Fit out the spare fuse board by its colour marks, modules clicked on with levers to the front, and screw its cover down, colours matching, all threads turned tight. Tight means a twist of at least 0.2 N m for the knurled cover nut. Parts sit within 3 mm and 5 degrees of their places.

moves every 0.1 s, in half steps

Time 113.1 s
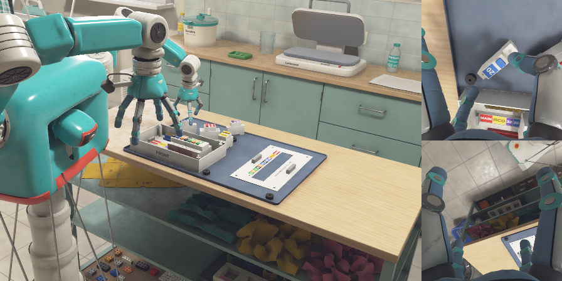C524 R474598485500600500526500596126t500427623i572500623m500572623r428500623e423546434 L489666690496598520598500519056t500535623i595500610m500465623r404500609e429577685

L500518500501500498500
L499532502
L499536502t500494499i500500499m500509498
L499530502t500498500i501500499m500502500
L498516499t500491498i500500499m500512497r501500501
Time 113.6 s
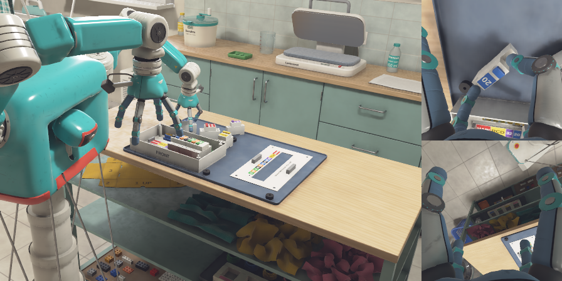C524 R474598485500600500526500596126t500427623i572500623m500572623r428500623e423546434 L489674690496598521598500519049t500532623i594500611m500470622r404500609e433578685

Lt500501501i502500498m500498501r500500499
L500498500i503500497m500497501
Lt500495499i503500497m500507499
Lt500477490i501500499m500532485r501500501
Lt500464478i499500501m500547465r502500502
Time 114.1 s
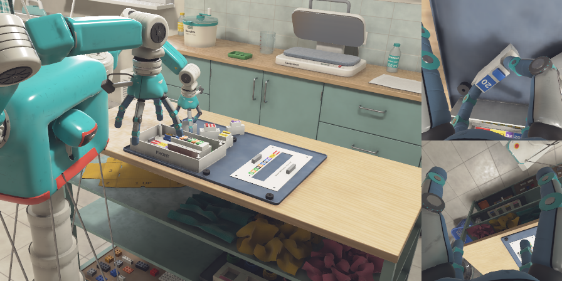C524 R474598485500600500526500596126t500427623i572500623m500572623r428500623e423546434 L489675690496598521598500519040t500527622i592500612m500474622r407500611e434578685

Lt500463474i497500503m500546459r504500503
Lt500463474i496500503m500546459r505500504
Li495500503r505500504
Li496500503m500547458r505500504
Li495500503
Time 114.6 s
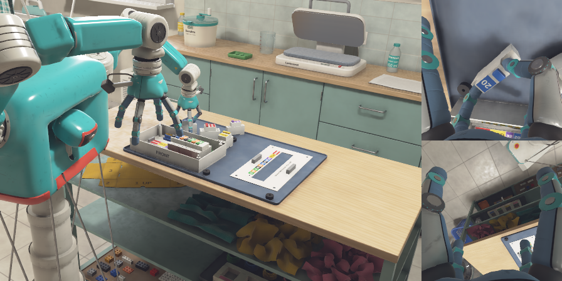C524 R474598485500600500526500596126t500427623i572500623m500572623r428500623e423546434 L489675690496598521598500519038t500526621i586500616m500475622r413500616e434578685

Li495500503
L498492499i497500502
L495466493t500464475i497500502
L493440483500506500500
L488434471500540500500i499500500e443496506
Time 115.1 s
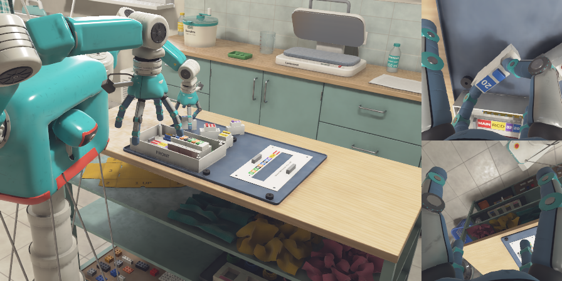C524 R474598485500600500526500596126t500427623i572500623m500572623r428500623e423546434 L489669689497598521598500517038t500526621i582500620m500475622r415500618e430577685

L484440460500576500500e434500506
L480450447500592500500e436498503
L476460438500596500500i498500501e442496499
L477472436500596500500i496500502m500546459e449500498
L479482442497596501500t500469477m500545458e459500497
